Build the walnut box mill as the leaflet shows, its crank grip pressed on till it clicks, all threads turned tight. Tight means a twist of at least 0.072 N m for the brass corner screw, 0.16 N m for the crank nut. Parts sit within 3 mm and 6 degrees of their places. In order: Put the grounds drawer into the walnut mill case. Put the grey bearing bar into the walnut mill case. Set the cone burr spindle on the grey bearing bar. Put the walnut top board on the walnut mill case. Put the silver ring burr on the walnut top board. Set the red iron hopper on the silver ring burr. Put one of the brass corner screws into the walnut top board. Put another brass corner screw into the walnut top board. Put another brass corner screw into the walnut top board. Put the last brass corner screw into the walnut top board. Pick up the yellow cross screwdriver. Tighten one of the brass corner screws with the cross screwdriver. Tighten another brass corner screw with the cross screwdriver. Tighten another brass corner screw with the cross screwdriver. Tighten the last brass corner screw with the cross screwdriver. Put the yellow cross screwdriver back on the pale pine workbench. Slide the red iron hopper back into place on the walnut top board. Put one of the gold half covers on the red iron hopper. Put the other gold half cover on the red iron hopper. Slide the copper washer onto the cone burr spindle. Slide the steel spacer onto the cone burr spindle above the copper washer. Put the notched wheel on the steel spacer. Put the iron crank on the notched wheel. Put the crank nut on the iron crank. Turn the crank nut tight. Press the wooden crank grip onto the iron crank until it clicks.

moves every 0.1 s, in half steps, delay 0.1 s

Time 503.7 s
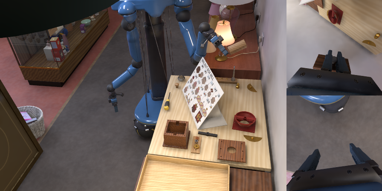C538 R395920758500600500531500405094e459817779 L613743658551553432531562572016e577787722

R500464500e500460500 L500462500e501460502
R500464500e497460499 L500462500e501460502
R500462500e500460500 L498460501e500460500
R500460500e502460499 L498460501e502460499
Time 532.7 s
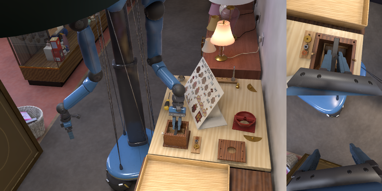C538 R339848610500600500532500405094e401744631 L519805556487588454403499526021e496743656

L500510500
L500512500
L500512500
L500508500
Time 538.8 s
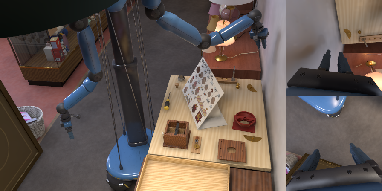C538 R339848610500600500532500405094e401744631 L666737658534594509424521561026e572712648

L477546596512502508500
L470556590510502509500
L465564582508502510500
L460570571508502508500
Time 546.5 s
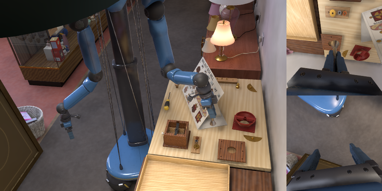C538 R339848610500600500532500405094e401744631 L563769538527594482542505591012e513740618

L390504502503524501500
L392510512503524501500
L396514526503524501500
L401520539503522503500
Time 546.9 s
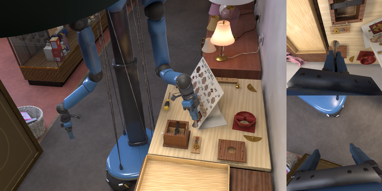C538 R339848610500600500532500405094e401744631 L539770540523595479558504581012e506743626

L415532555505520502500
L432546565509518501500
L459556558509512501500
L482558544505504502500
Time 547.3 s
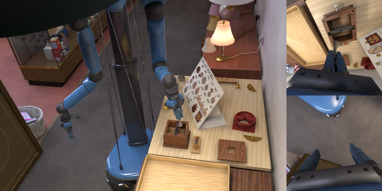C538 R339848610500600500532500405094e401744631 L522778552520596480569501572012e503744641

L495550524503502503500
L499536507
L500518500
hold
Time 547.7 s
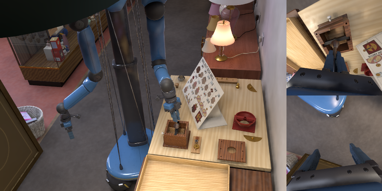C538 R339848610500600500532500405094e401744631 L521788556518597482570500571012e502744645

L501500502
hold
hold
hold
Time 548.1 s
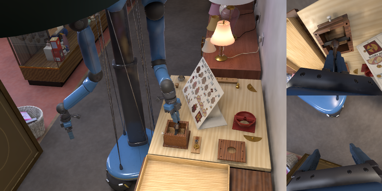C538 R339848610500600500532500405094e401744631 L521788556518597482570500571012e502744645

hold
L500504500
L500508500
L500510500
L500510500
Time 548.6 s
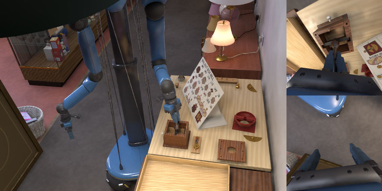C538 R339848610500600500532500405094e401744631 L521789556518597482570500571012e502744645

L501510502
L501510502
L500512500
L500512500
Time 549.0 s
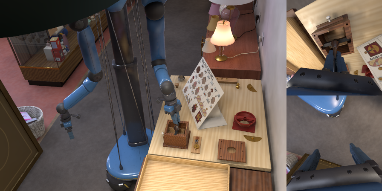C538 R339848610500600500532500405094e401744631 L521791556518597482570500571012e502744646

L500508500
hold
hold
L500502500500500500510
hold
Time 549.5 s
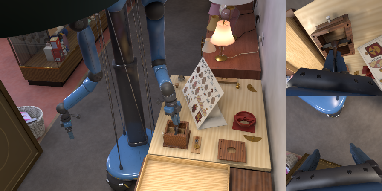C538 R339848610500600500532500405094e401744631 L521793556518597482570500571012e502744646

hold
hold
hold
hold
L500498500
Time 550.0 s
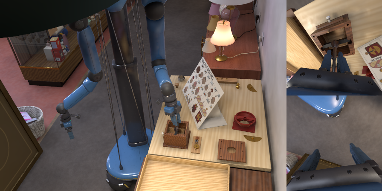C538 R339848610500600500532500405094e401744631 L521793556518597482570500571022e502744646

L500488500
L500474500
L500456500
L500440500500500500535
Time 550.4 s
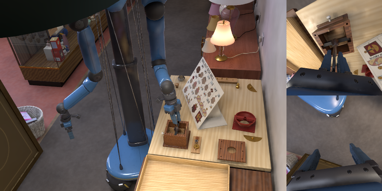C538 R339848610500600500532500405094e401744631 L521787556518597482570500571022e502744645

L506424498500498500500
L519418494499496498500
L554448484500492494500
L587488475499488492500
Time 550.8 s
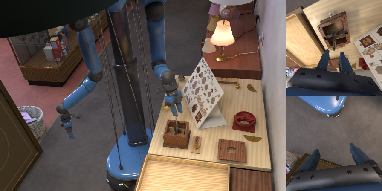C538 R339848610500600500532500405094e401744631 L526772554521596482568499573047e503744639

L601514471498484490500
L602522468497482488500
L602526468495482489500
L601530471495482487500
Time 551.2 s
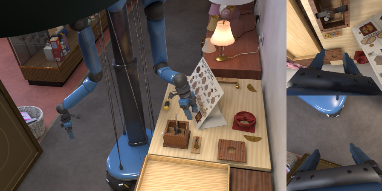C538 R339848610500600500532500405094e401744631 L549776548529594483558496581057e506743630

L599534472495482487500
L597538473493482488500
L595544473492482486500
L592548472492482486500
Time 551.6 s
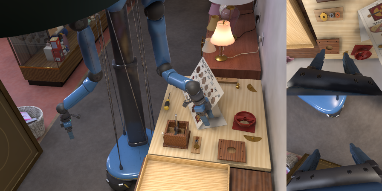C538 R339848610500600500532500405094e401744631 L570784542540590484546495589057e512742622

L591552473492482486500
L587558475490482487500
L579566476491484489500
L570574480491486489500
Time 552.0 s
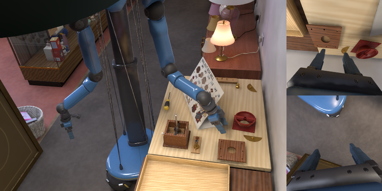C538 R339848610500600500532500405094e401744631 L589796536550585485533497594057e519738613

L550576486492488490500
L531572491492490492500
L513556495495494493500
L501538497
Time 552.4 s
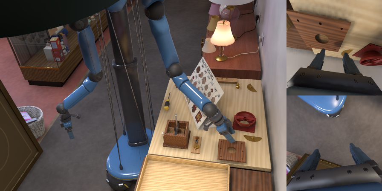C538 R339848610500600500532500405094e401744631 L598810534557581485525500597057e525734606

L497518499
L498506501
hold
hold
hold
